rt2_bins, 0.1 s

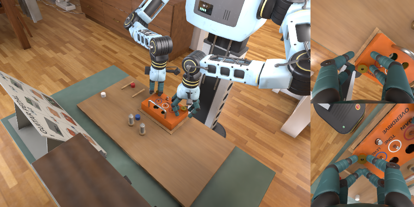R 371 -62 83, 3 -3 -100, 72 70 0, 17, tips 19 -17 129, 19 17 130, -19 5 130, -19 -5 130. L 375 101 82, 7 4 -100, 59 -81 1, 35, tips 19 26 131, 19 -25 131, -19 -25 131, -19 25 131. Base. Camera 875 367 665, -54 -46 -71, -68 73 5

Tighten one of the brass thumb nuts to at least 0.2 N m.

0 127 128 128 128 127 114 250 128 128 128 128 128 128 128 128 128 128 128 128 128 128 128 128 128 128 175 128 128 128 128 128 128 128 128 128 128 128 128 128 128 128
